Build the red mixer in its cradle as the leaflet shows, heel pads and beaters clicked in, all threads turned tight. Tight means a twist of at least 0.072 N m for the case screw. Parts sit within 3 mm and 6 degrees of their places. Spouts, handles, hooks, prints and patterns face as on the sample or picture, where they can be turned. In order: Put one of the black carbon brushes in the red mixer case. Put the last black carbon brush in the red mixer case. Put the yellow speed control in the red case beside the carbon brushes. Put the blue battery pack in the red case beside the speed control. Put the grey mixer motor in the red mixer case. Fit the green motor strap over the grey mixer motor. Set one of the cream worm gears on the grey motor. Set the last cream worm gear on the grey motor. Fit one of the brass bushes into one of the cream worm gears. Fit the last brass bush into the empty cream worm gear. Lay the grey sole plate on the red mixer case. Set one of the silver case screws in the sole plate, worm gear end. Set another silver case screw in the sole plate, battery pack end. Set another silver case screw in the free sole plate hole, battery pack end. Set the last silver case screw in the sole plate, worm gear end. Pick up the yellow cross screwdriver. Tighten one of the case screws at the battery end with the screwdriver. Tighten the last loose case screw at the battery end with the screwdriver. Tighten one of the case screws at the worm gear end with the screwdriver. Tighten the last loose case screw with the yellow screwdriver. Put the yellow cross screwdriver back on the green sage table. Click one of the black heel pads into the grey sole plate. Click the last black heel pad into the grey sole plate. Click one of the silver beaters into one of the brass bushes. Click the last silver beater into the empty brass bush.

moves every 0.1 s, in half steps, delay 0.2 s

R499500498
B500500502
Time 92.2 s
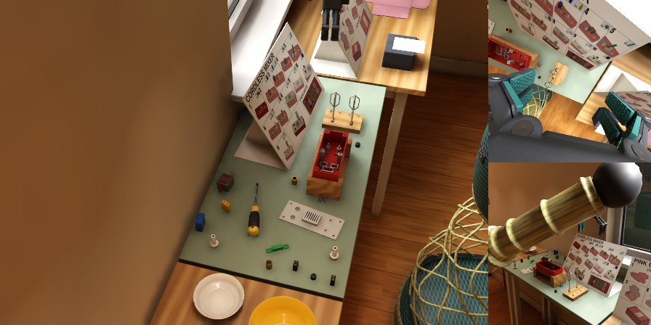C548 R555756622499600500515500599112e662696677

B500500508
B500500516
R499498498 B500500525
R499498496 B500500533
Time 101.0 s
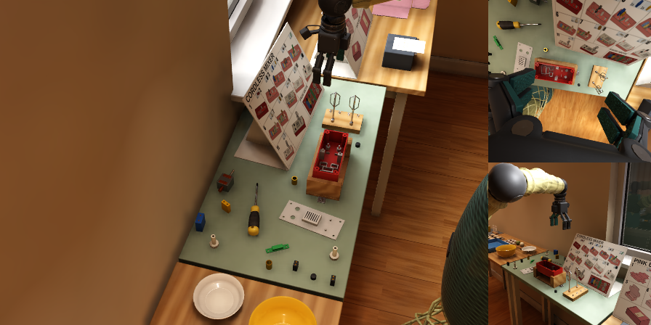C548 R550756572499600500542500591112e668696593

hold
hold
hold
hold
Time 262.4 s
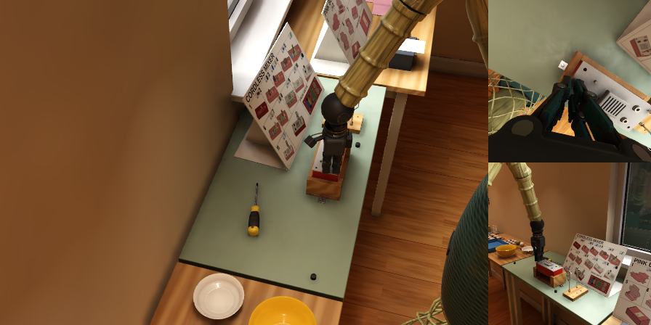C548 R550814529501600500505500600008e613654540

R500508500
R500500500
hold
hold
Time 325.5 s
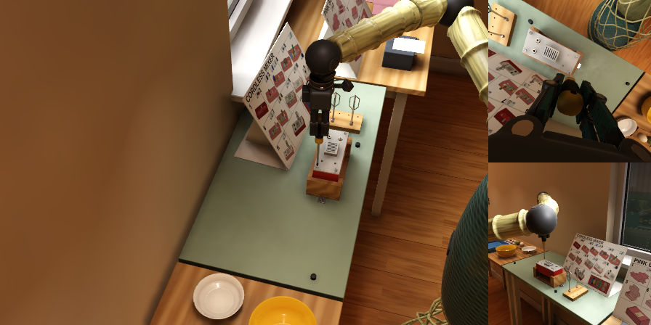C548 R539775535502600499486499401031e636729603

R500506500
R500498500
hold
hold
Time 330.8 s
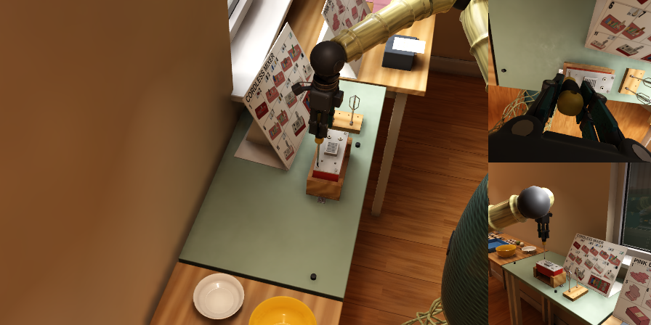C548 R540775535498600501536500593031e642713599

R499500498500398500500
R500500500498398501500e500522506
R500500500498396501500
R500500500500396500500e498520507
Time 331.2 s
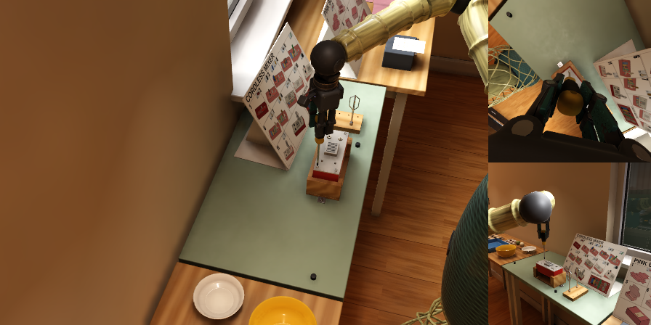C548 R540775535498600500461499592031e641717601

R498498501500398500500
R497500499500398500500e496518506
R497500499498396501500
R498500501498396501500e493518504
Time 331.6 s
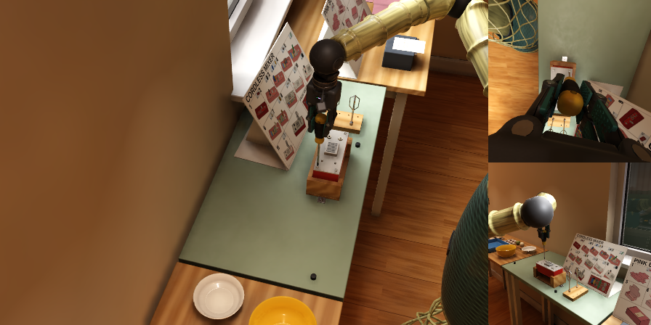C548 R540775535499600499408500539031e641721602

R497498499498398501500
R497500499500398500500e493516504
R497498499501396502500
R499500496498396501500e492516503
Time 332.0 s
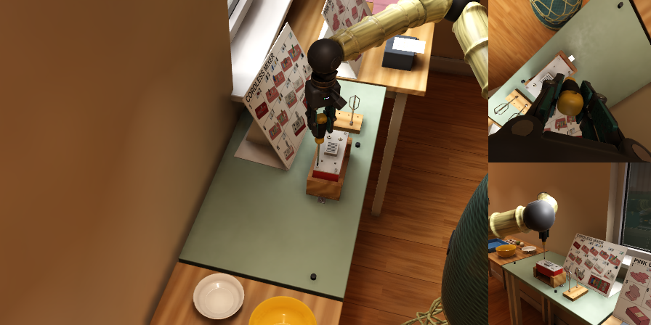C548 R540775536500600498407500464031e639724603

R499498496498398501500
R499500498500400500500e490514501
R499506498500426500500
R499516496500460500500
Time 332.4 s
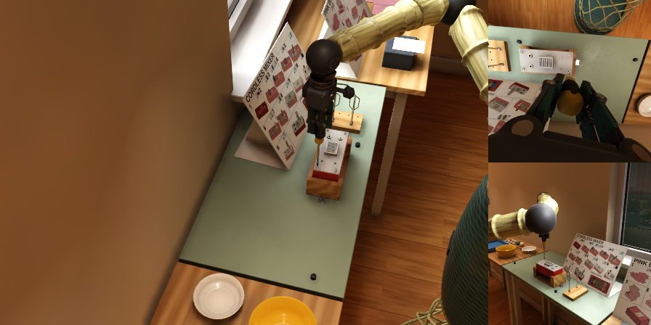C548 R540775535501600499458499409031e638727603

R499512498500518500500
R500506500500572500500e507500502
R503508501500600500500
R503508501500608500500
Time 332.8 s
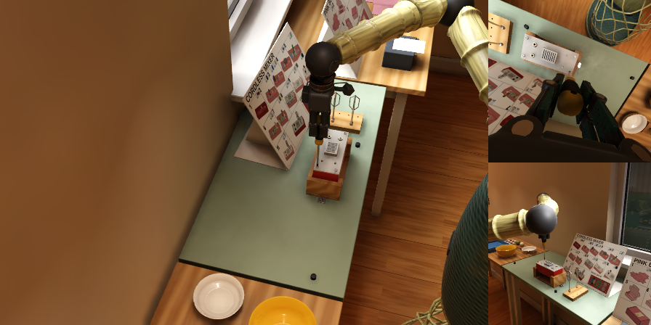C548 R540776535502600500468500405031e636728603

R502508499500608500500e510490499
R501508497500606500500e508494499
R500508500499606498500e508492499
R500508500500608500500e508490499
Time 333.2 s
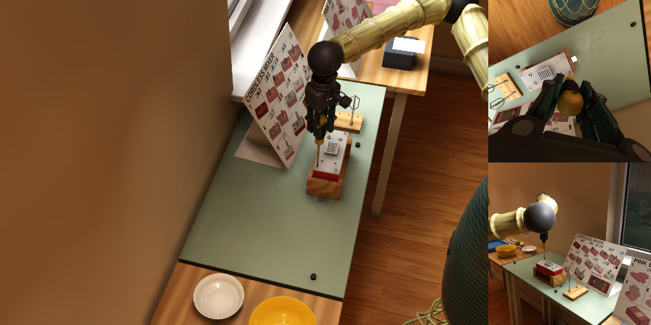C548 R540776535500600499407499463031e639726603

R502508499500608500500e508488497
R501508497500608500500e508486497
R501508497500608500500e505486496
R501508497500606500500e503486495
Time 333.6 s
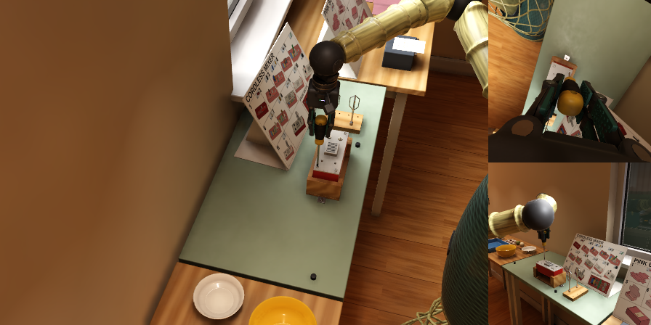C548 R540776535499600499405499530031e640723603

R499508498499606498500e503482495
R499508498499608498500e501484496
R499508498499608498500e501484496
R501508497500606500500e500484494
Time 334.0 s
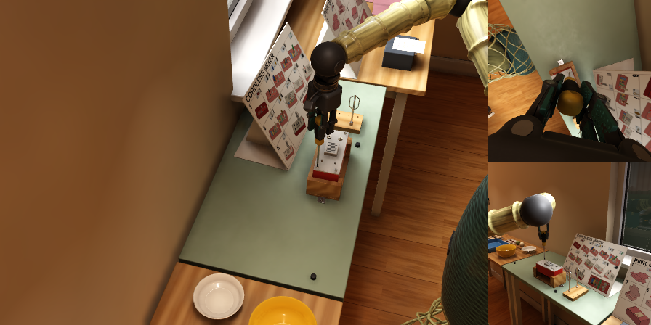C548 R540776535498600500453499588031e641720602

R501508497500606500500e500484494
R499508498499608498500e497480492
R497508499499608498500e496480493
R497508499499608498500e496482493
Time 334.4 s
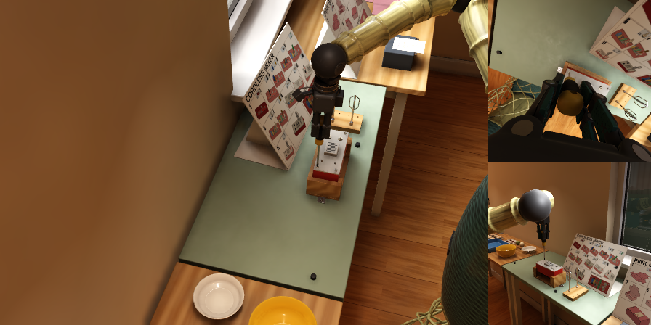C548 R541776535498600502529499596031e641716600

R499506498500608500500e497482492
R499506498500606500500
R497506499500606500500e499480492
R497506499500608500500
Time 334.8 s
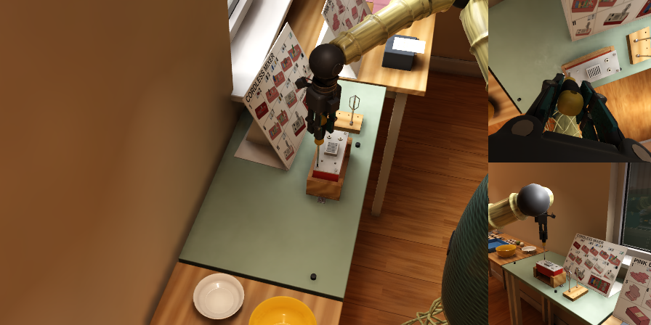C548 R540776534500600502592499539031e640709598

R498506501500608500500e499482492
R498506501500580500500
R498506501498538501500
hold
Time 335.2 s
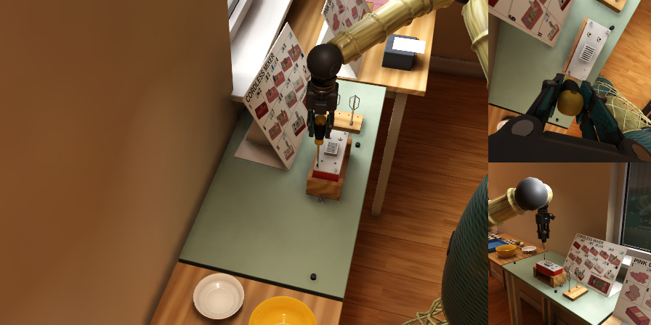C548 R540776534501600502597499474031e640706596

hold
R500498500500506500500
R500492500500500500500
R502490499498462501500e506508504
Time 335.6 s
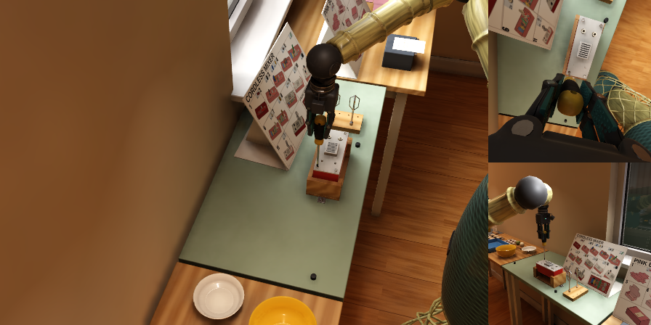C548 R540776534501600502594499466031e640705596

R502492499498418501500e503522509
R502498499500396500500e502526512
R502500499500392500500
R501500497498394501500e501524510
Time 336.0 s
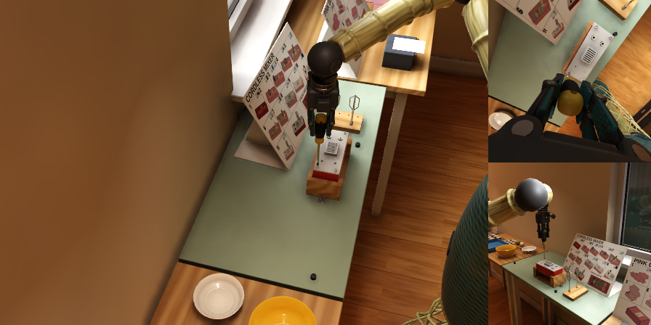C548 R540775535501600502600499504031e641706597

R501498497498396501500
R502500499500398500500e501524510
R502500499500398500500
R502502499500396500500e501524510
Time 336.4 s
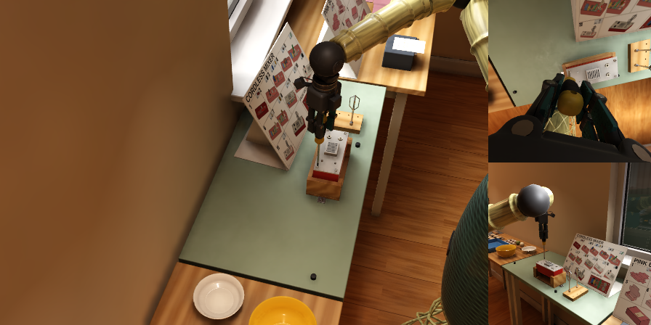C548 R540775535499600501568500574031e641711599

R500500500498396501500
R500500500498398501500e501524508
R500498500500398500500
R500500500500396500500e500518506
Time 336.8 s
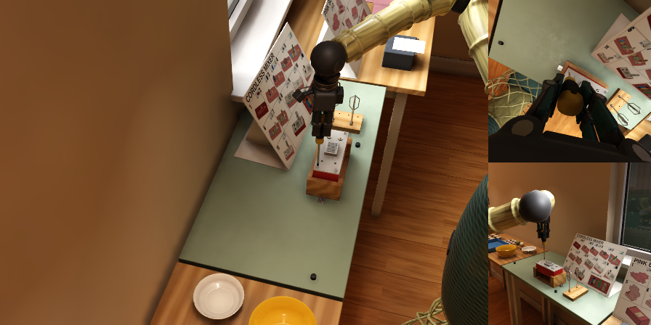C548 R541775535498600500498500600031e641716601

R498498501498396501500
R498500501498398501500e498522507
R498500501501398502500
R498500501501396502500e495518504
